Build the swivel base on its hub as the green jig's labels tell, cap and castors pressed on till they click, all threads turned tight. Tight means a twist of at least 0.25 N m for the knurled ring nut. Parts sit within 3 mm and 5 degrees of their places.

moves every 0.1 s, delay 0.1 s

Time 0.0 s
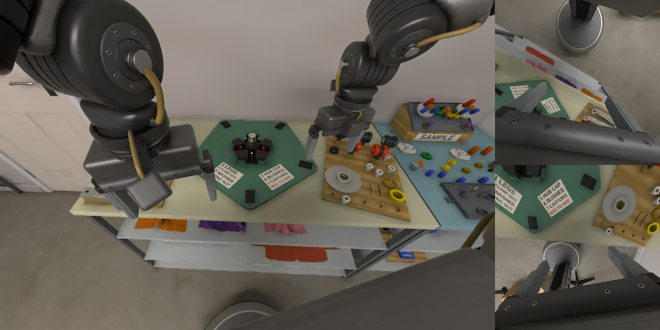C548 R552586340500600500596500527110e600487310 L471566290500600500404500473110e408486281 E485548

hold
R500498500 L500498500
R500492500e500492500 L500492500e500492500
R500483500e500483500 L500483500e500483500
R500474500e500475499 L500475499e500475499
R500470499e500473497 L500470499e500473497
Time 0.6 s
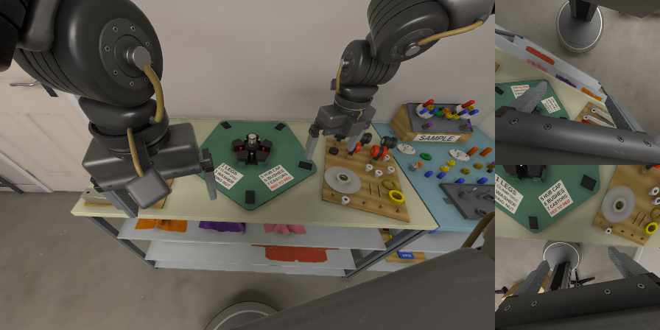C548 R552586340500600500596500527110e600485310 L471566290500600500404500473110e408485281 E485548

R500472499e500474498 L500471499e500474498
R500474499e500475499 L500474500e500475499
R500476500e500476500 L500477500e500476501
R500476501e500476500 L500476501e500476500
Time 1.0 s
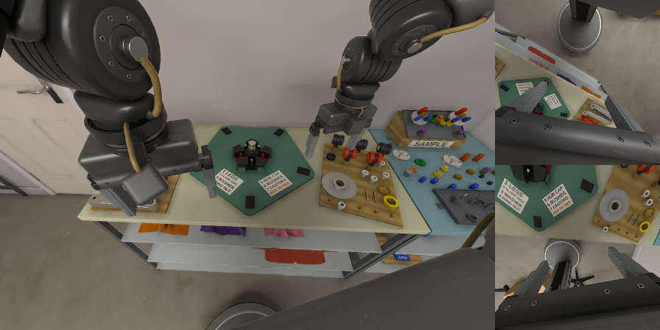C548 R552585340500600500596500527110e600485309 L471565290500600500404500473110e408484281 E485548

R500477501e500477501 L500477500e500477501
R500479500e500478502 L500479499e500478502
R500484499e500480504 L500484499e500481504
R500491499 L500491500
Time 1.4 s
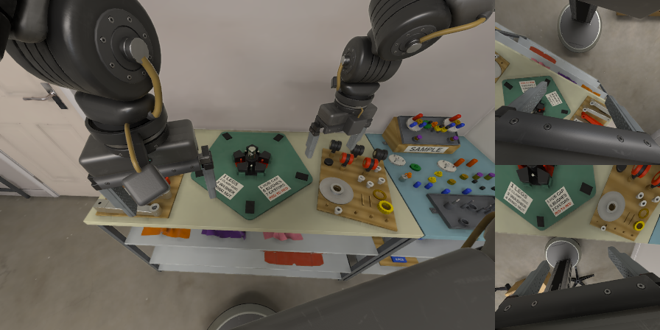C548 R552585341500600500596500527110e600485310 L471565290500600500404500473110e408485281 E485548

hold
hold
hold
hold
